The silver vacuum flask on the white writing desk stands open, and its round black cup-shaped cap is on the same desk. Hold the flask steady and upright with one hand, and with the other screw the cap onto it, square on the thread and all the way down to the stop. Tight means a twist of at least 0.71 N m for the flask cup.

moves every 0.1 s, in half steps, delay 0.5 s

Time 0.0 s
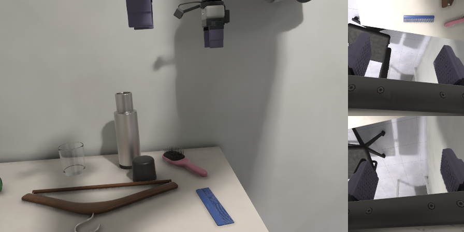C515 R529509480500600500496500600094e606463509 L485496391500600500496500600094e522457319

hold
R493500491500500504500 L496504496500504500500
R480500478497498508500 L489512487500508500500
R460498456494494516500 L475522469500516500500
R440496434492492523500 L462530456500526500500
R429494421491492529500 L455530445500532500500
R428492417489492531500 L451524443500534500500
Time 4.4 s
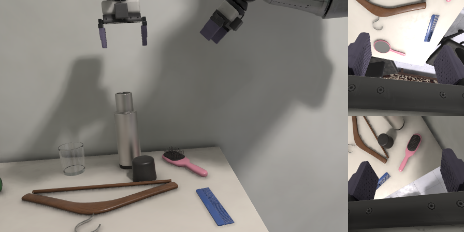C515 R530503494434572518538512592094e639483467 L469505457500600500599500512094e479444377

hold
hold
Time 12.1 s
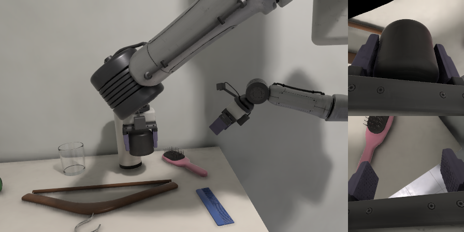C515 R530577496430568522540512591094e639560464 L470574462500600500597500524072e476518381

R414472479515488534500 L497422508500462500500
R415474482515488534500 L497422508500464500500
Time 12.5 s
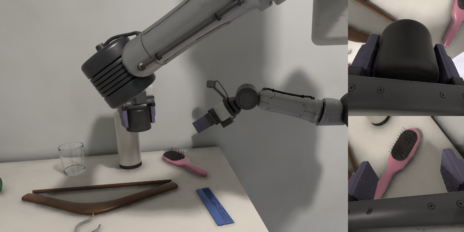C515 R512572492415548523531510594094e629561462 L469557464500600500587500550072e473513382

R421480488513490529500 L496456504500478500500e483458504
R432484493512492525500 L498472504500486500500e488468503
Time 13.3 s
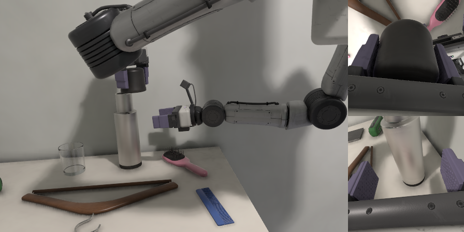C515 R478562485401503514514501599094e604557466 L468532466499600500560500580072e469501385

hold
hold
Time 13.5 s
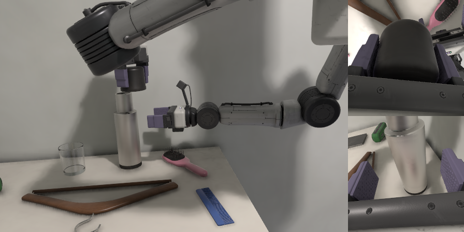C515 R476562485401500513513500599094e603556467 L468532465500600500560500580072e469501385

R481506504 L490500517500496500500
R461512506 L480502536500490500500
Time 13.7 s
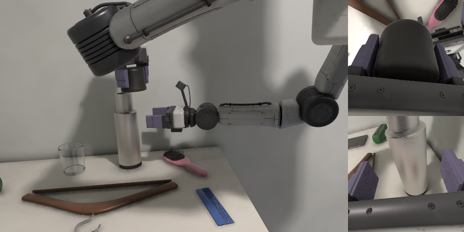C515 R476562485401500513513500599094e603556467 L468532466500600500560500580072e469501385

R437512512 L465502565500482500500
R422512514 L456502582500478502500
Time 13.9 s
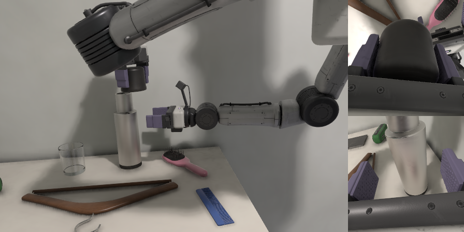C515 R476562485401500513513500599094e603556467 L468532466500600500560500580072e469501385

R420508514 L457504586500478502500
R431502511 L462506575500480502500
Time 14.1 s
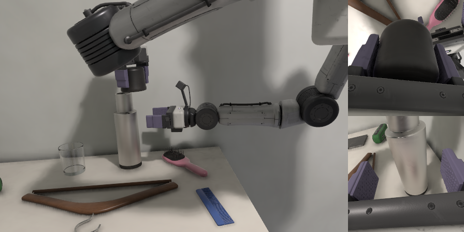C515 R476562485401500513513500599094e601556467 L468532466500600500559500580072e469501386

R451500507 L475512548502488502500
R468502503 L488516521502494502500
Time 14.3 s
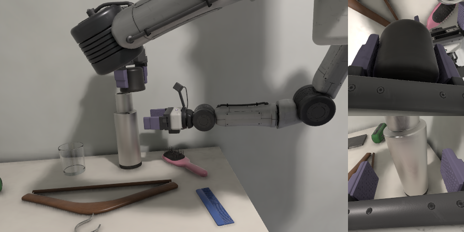C515 R471564486401500513513500599094e595553468 L465533470501600500556500583072e471499392

R484502500 L496514504
hold
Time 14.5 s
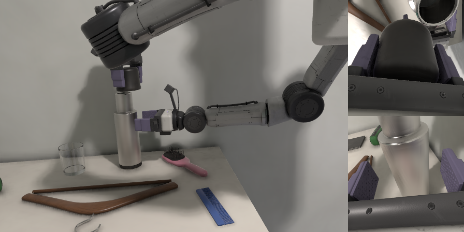C515 R462565487401500513513500599094e585549468 L460533479501600500549500587072e476496402

hold
R502502502500500500467
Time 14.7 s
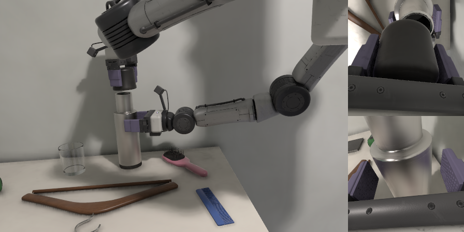C515 R455565489401500513513500599094e578544469 L457534487500600499543500591072e480493409

hold
R500500500
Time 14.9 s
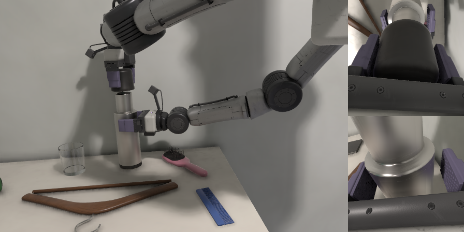C515 R452565489401500513513500599094e575542469 L456536488500600500541500591072e480493410

hold
hold
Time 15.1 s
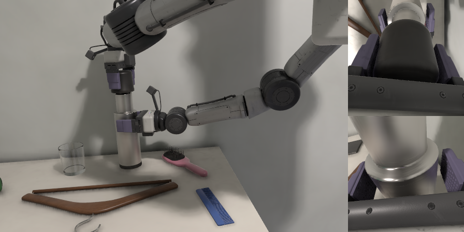C515 R452565489401500513513500599094e575542469 L456536488500600500541500591072e480494410

hold
hold
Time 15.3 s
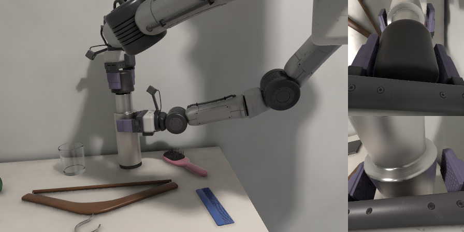C515 R452565489401500513513500599094e575542469 L456536488500600500541500591072e480494410

hold
hold
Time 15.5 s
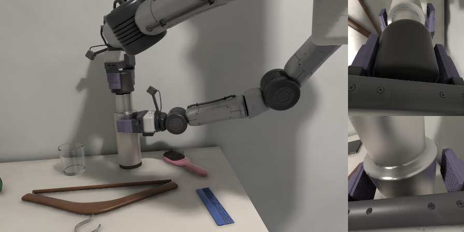C515 R452565489401500513513500599094e575542469 L456536488500600500541500591072e480494410

hold
hold
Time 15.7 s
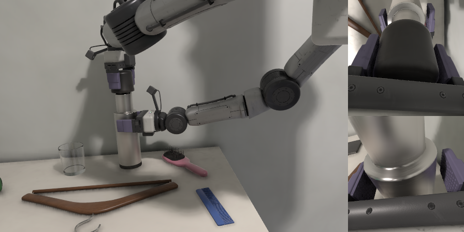C515 R452565489401500513513500599085e575542469 L456536488500600500541500591072e480494410

R500504500
R500506500
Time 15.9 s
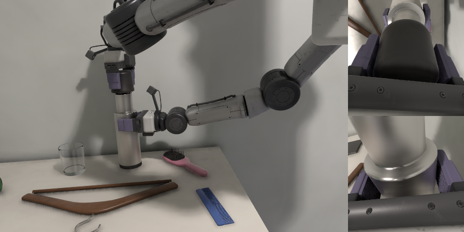C515 R452565489401500513513500599073e575542469 L456536488500600500541500591072e480494410

hold
hold
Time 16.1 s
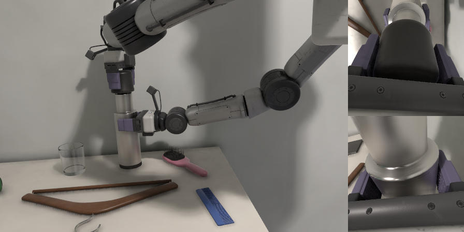C515 R452565489401500513513500599073e575542469 L456536488500600500541500591072e480494410

hold
L502502500
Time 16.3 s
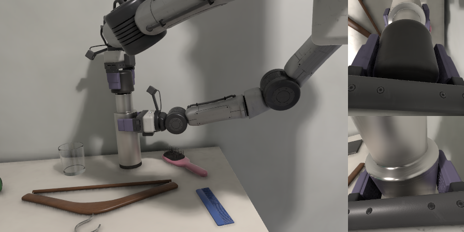C515 R452565489401500513513500599073e575542469 L456536488500600500541500591072e480494410

L502504500
L500506500
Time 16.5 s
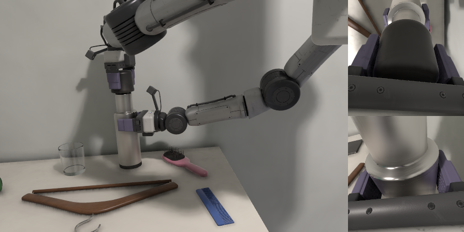C515 R452565489401499513513500599073e575542469 L456536488500600500541500591072e480493410

L500508500
L500508500
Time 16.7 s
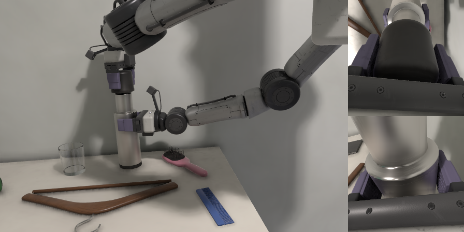C515 R452565489401499513513500599073e575542469 L456536488500600500541500591072e480494410

L500508500
L500508500
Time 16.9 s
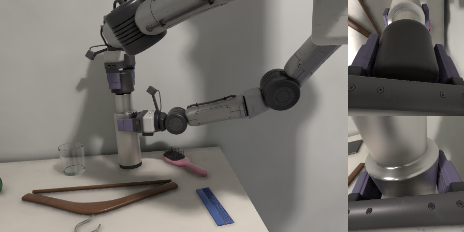C515 R452565489401499513513500599073e575542469 L456537488500600500541500591072e480494410

L500508500
L500506500
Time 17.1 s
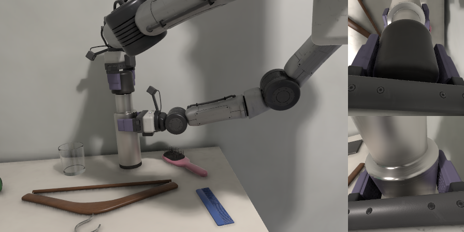C515 R452565489401499513513500599073e575542469 L456537488500600500541500591072e481494410

hold
hold
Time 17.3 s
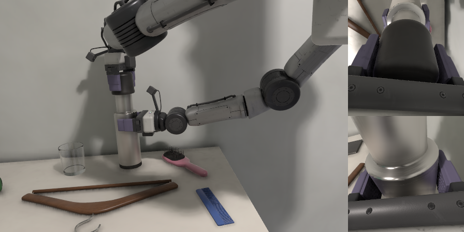C515 R452565489401499513513500599073e575542469 L456538488500600500541500591072e481494410

hold
L500516500
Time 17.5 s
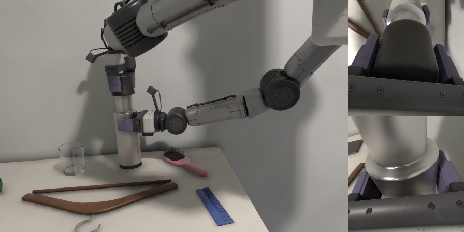C515 R452565489401499513513500599073e575542469 L456539488500600500541500591072e481495410

L500536500
L502546500
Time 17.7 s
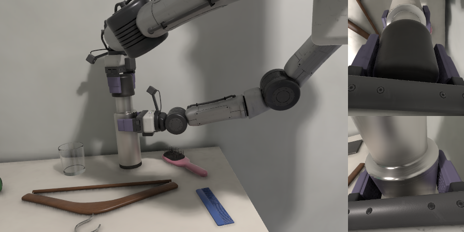C515 R452565489401499513513500599073e575542469 L456540488500600500541500591072e481495410

L500542500
L500534500
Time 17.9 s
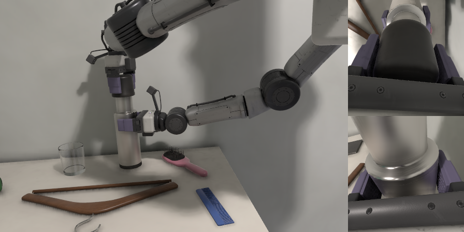C515 R452565489401499513513500599073e575542469 L456540488500600500541500591072e481495410

L500522500500508500500
L500510500500544500500
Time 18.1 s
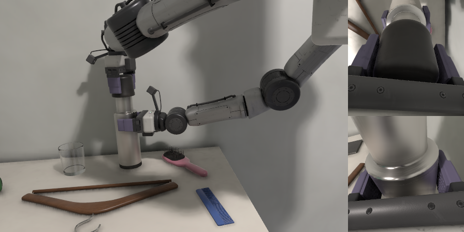C515 R452565489401499513513500599073e575542469 L456542488500600500541500591072e482497411

L500502500500584500500
L500502500500606500500e494488497
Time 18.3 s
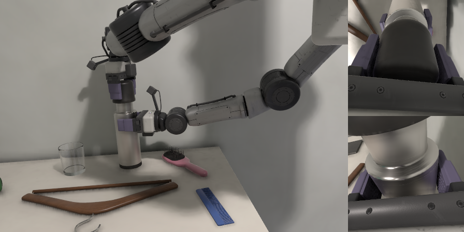C515 R452565489401499513513500599073e575542468 L456547488500600500541500591072e483498411

L500502500500612500500
L500502500500612500500
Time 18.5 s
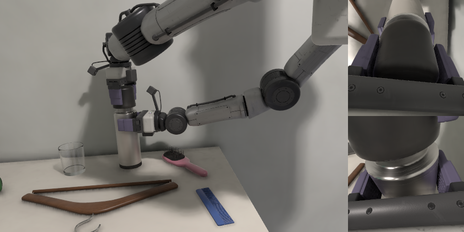C515 R452565489401499513513500599073e575542468 L456550488500600500542500591072e484499411

L502502500500612500500
L500502500500612500500
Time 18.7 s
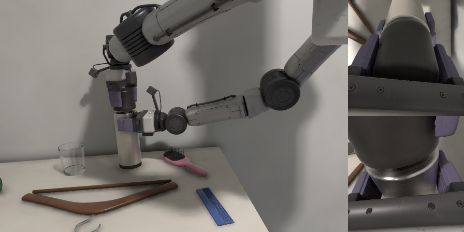C515 R452565489401499513513500599073e575542468 L456551488500600500559500581072e484499411

L500502500500612500500
L502502500500612500500
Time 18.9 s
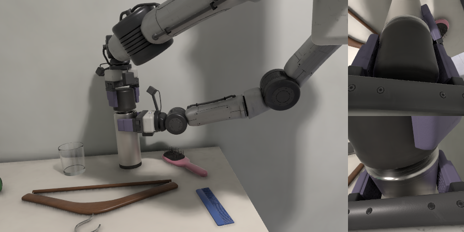C515 R452565489401499513513500599073e575542468 L456551488500600500586500551072e483498411

L502504500500610500500e496490500
L502504500500610500500
